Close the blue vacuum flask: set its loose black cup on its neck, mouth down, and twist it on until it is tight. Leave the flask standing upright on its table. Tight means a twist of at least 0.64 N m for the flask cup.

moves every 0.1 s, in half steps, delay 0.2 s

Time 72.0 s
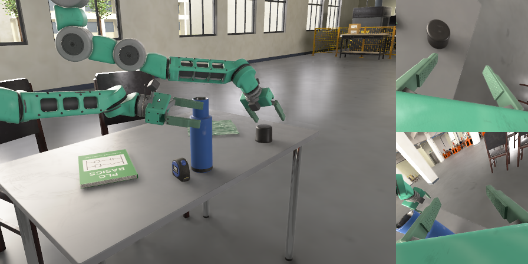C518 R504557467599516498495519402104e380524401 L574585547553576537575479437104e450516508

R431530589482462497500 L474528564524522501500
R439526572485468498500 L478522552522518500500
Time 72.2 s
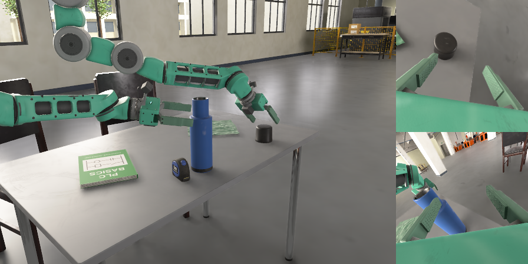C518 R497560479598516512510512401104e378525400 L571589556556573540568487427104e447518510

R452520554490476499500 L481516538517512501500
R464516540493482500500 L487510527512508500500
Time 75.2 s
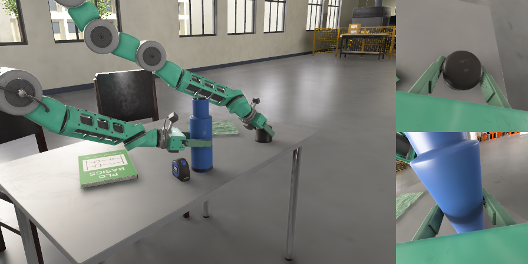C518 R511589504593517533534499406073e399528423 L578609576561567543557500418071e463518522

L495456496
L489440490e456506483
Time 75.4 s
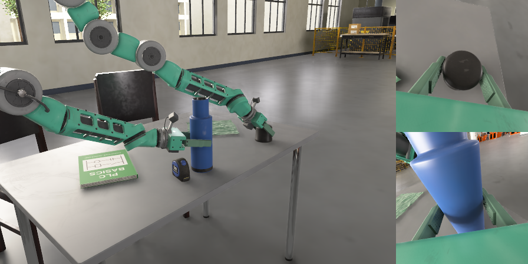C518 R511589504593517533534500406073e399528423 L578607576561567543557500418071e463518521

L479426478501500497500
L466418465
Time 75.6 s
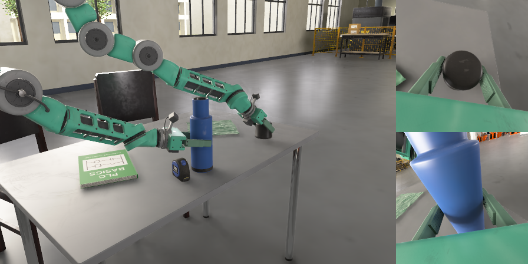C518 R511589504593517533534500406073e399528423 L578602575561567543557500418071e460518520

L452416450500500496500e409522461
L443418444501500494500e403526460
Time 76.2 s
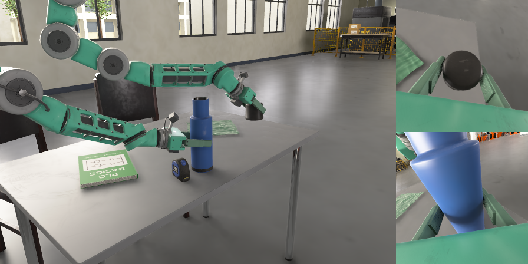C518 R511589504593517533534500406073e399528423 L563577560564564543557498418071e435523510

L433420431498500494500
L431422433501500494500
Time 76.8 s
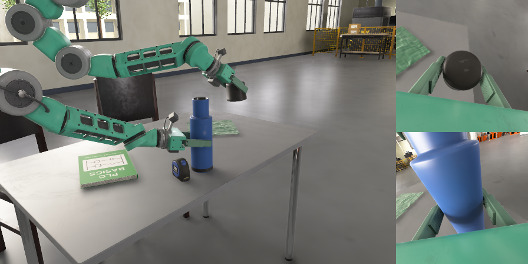C518 R511589504593517533534500406073e399529423 L541552539568560542557494418071e407520502

L425434427500498493500
L419450421
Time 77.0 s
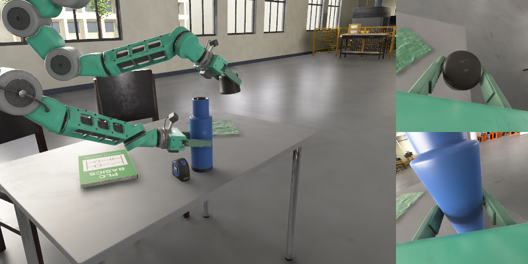C518 R511589504593517533534500406073e399528423 L534543531569559542556493418071e399521502

L419474421500500496500
L426490424500500496500
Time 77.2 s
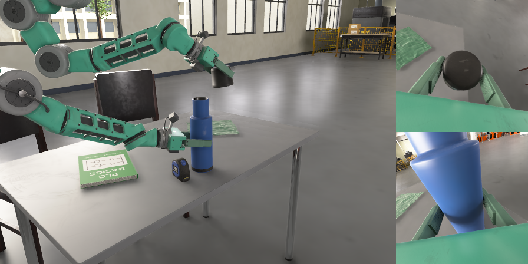C518 R511589504593517533534500406073e399528423 L526537524570558542556492418071e392519503

L435506435500500496500
L445514447
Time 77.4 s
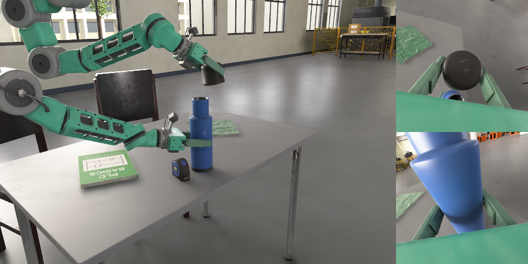C518 R511589504593517533534500406073e399528423 L518534516571556542556490418071e385520507

L463516464
L476518477
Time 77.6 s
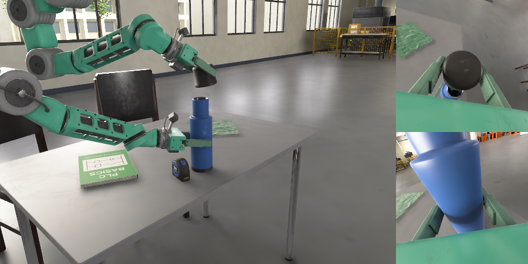C518 R511589504593517533534500406073e399528423 L512535509572555542556490418071e380522512

L491514489
L497506495
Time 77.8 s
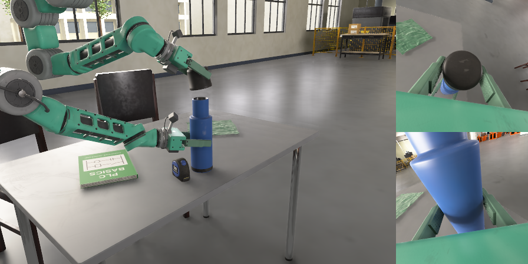C518 R511589504593517533534500406073e399528423 L508536506572555542556489418071e378522516

R500500500
hold
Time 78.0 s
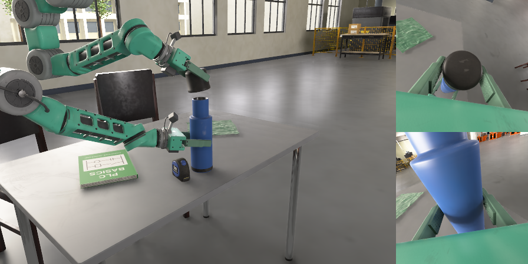C518 R511589504593517533534500406073e399529423 L507537505572555542556490418071e378522517

hold
Re500498500 L501516502501500502500e503516498
Re500496500 L501530502500500504500e507526496
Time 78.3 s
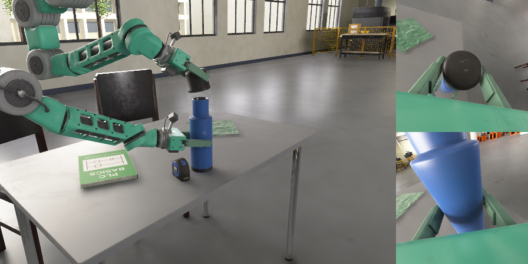C518 R511589504593517533534500406073e399528423 L507537505572555542556490418071e378523517

Re500496500 L501532502502500506500e506524494
L503526501500500504500
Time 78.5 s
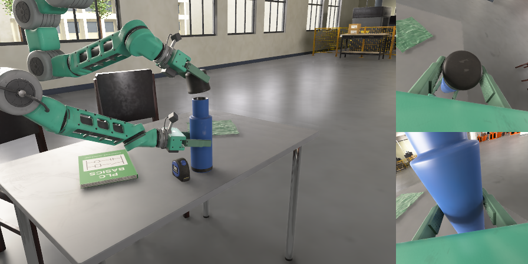C518 R511589504593517533534500406073e399528423 L508539505571556542556490418071e378523517

L503520501499500503500
L504514500
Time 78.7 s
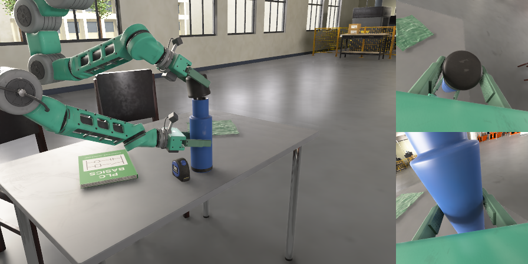C518 R511589504593517533534500406073e399528423 L508542505570557542556492418071e379526516

L506510498
L506510498
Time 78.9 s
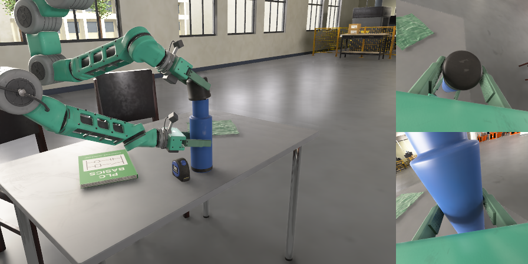C518 R511589504593517533534500406073e399528423 L508544505570558542556492418071e379527516

L504512500500500504500
L503512501500500507500
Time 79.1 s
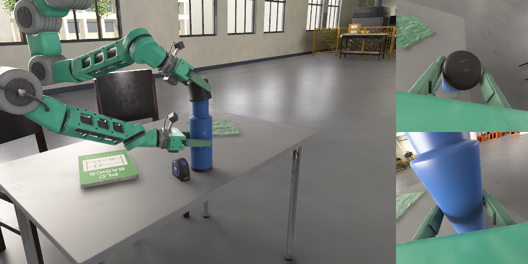C518 R511589504593517533534500406073e399528423 L509545505570558542556492418071e379527516

L503508501
L500504500
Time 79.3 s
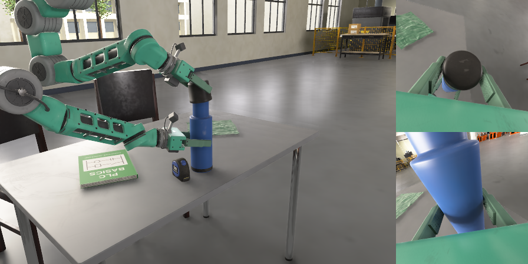C518 R511589504593517533534500406073e399528423 L509547505569559542556493418071e380528515

hold
L500500500
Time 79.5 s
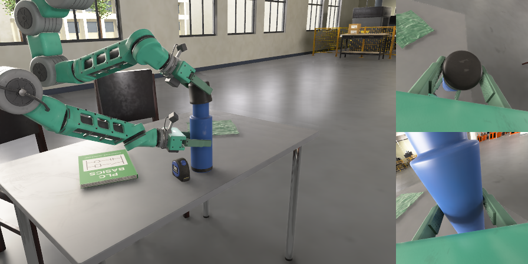C518 R511589504593517533534500406073e399528423 L509547505568560542557494418071e381528515

hold
L503504501500500504500
L503512501499500510500
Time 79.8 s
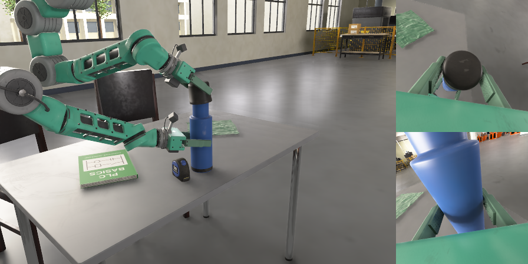C518 R511589504593517533534500406073e399528423 L509548505568560542557494418071e381528515

L503522501500500514500e519514488
Re499502498 L500532500501500513500e520522490
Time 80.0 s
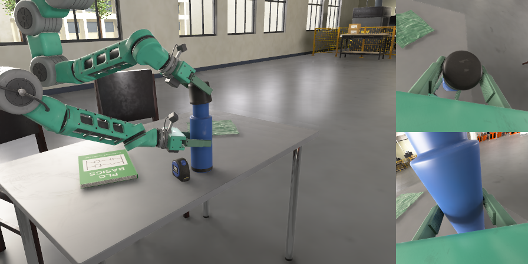C518 R511589504593517533534500406073e399528423 L509548505567561542557495418071e381528514

L500536500501500509500
L500534500
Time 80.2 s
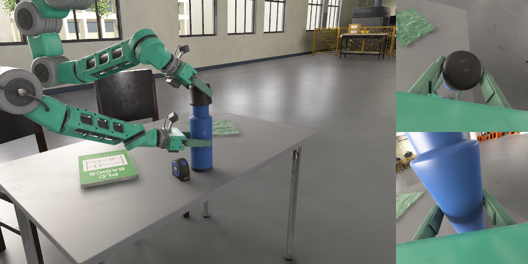C518 R511589504593517533534499406073e399528423 L510550505564564542557497418071e383529513

L500528500
L500520500
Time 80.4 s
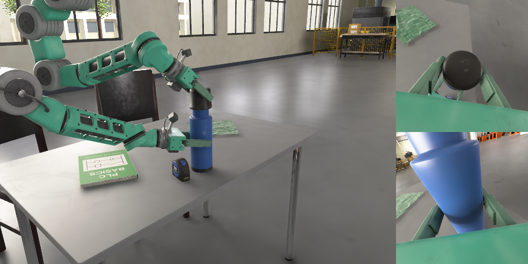C518 R511589504593517533534500406073e399528423 L510554505562566542557500418071e384531512

L500512500500500500516
R500500500501500502500
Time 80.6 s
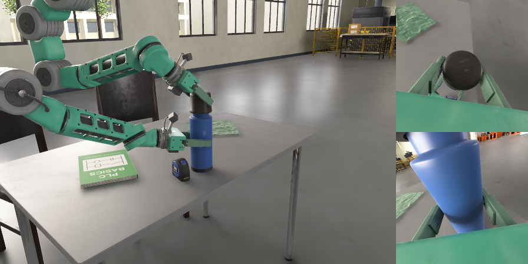C518 R511589504593517533534500406073e399528423 L510557505561567542557500418071e384531512

L500504500500500500500
hold
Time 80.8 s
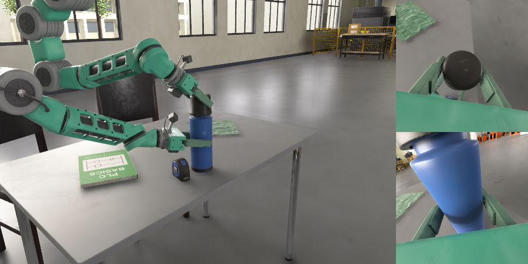C518 R511589504593517533534500406073e399528423 L509558505561567542557500418071e384532512

hold
hold
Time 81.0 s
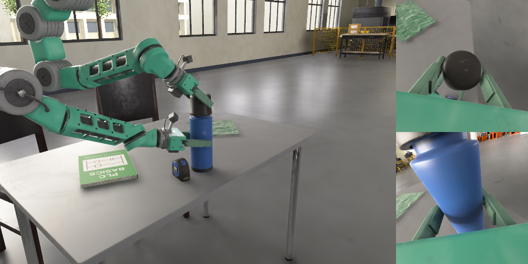C518 R511589504593517533534500406073e399528423 L510558505561567542557500418071e384532512

hold
hold
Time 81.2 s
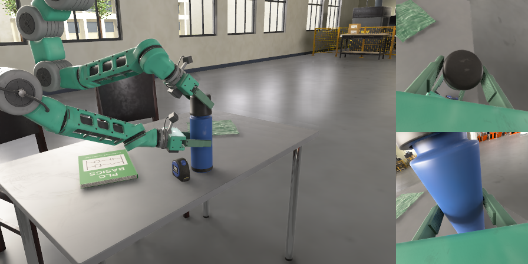C518 R511589504593517533534500406073e399528423 L509558505561567542557500418081e384532512

L498500501496496505500
L497504502488488515500
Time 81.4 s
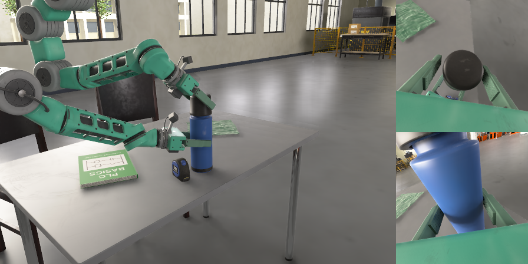C518 R511589504593517533534500406073e399528423 L509558505561567542557500418087e384532512

L494508502478472526500
Re500498500 L491510501469454534500e589514460
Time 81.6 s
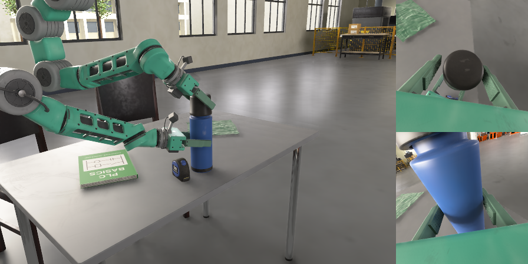C518 R511589504593517533534500406073e399528423 L509559505560568542558500418087e385532512

L487508499462440534500
L486506497459430529500
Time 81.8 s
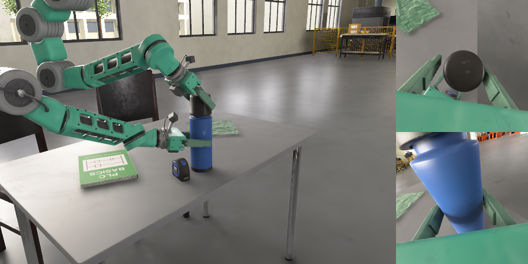C518 R511589504593517533534500406073e399528423 L509559505550576542564500424087e390532509

L487506494460424523500
L488506493460418516500
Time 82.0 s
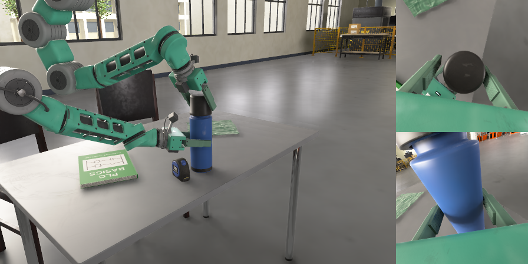C518 R511589504593518533534500406073e399528423 L507560505532586540579499439087e400533505

L492504491465416508500
L495504492468414502500e531478500
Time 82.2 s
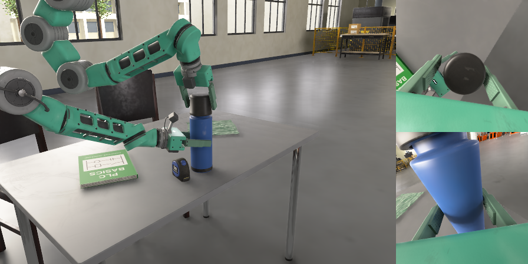C518 R511589504593517533534500406073e399528423 L506561505514593533593499462087e409532503

Re501500502 L497502492473414498500e513474501
L498502494478414495500e502480503
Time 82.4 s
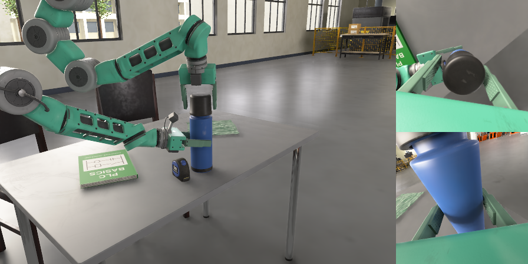C518 R511589504593518533534500406073e399528423 L505561504503597523600499492087e415530502

L500502496484412494500e499498503
L501500497487410491500e495504503
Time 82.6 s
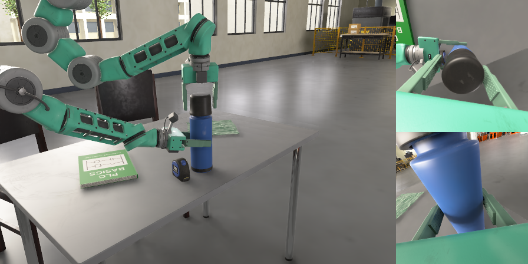C518 R511589504593517533534500406073e399528423 L505562503498599513597499523087e417527502

L502500496490410492500
L501500497494410494500e496512500
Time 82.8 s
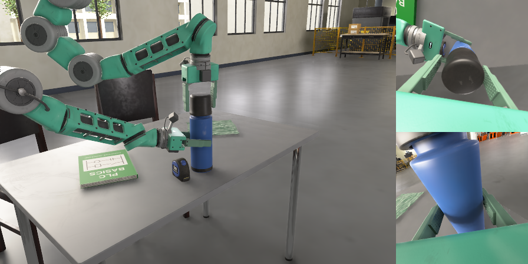C518 R511589504593517533534500406073e399528423 L505562503497600506585500552087e417527502

L502500499498410497500
L502500499499410498500e500506500
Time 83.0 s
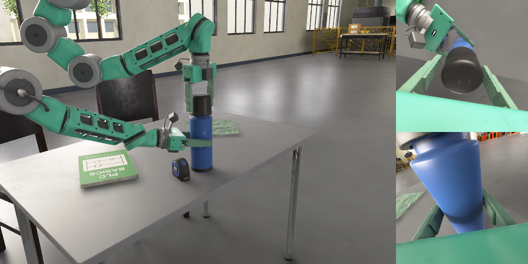C518 R511589504593517533534500406073e399528423 L505562502499600501564500576087e416528503

L502500499500408500500e500502500
L500500500500408500500e498500501
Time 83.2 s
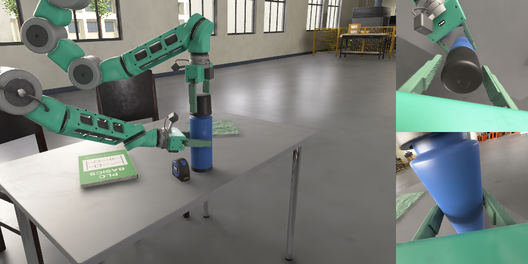C518 R511589504593517533534500406073e399528423 L505562502500600500537500593087e416529503

L500500500500408500500e500502500
L500500500500410500500
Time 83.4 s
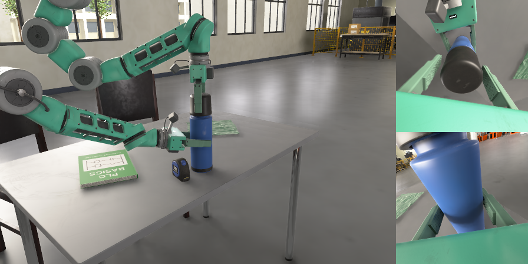C518 R511589504593517533534500406073e399528423 L505562502500600500505500600087e416529503

L500500500500410500500
L500500500500414500500
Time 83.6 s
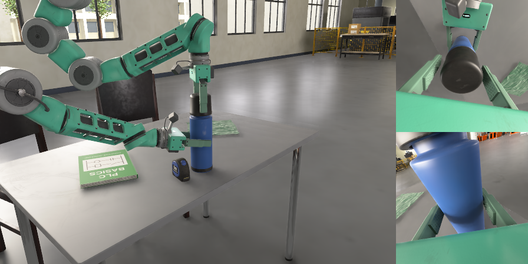C518 R511589504593517533534500406073e399528423 L505562502500600500472500596087e416530503

L500500500500424500472
L500500500500440500500
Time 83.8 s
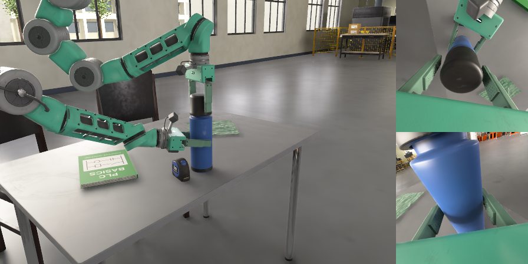C518 R511589504593517533534500406073e399528423 L505562502500600500443500582087e417531503

L500500500500462500500
hold
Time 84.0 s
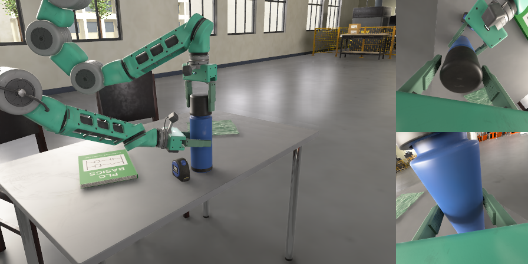C518 R511589504593517533534500406073e399528423 L505562502500600500422500563087e417533503

hold
hold
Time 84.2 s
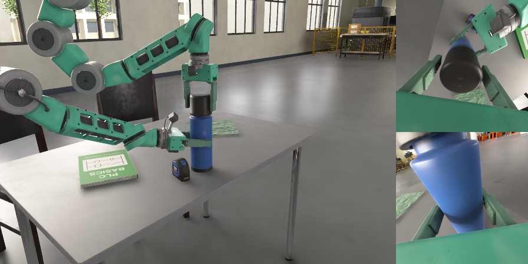C518 R511589504593517533534500406073e399528423 L505562502500600500414500550085e417534503

L500502500
L500504500
